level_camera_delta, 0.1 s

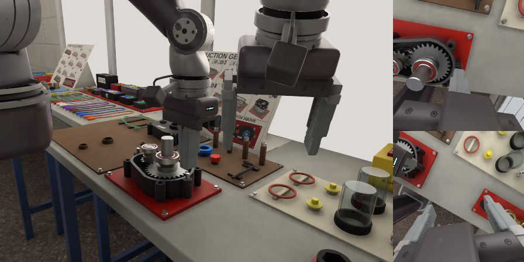R 96 112 331, 3 95 30, 99 0 -10, 94. L -8 205 468, 0 100 0, 68 0 -73, 0. Base. Camera 1168, 1 30 95, 100 -3 0

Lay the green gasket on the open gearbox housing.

R499499500500500500500 L498466502500508500518 B500500500
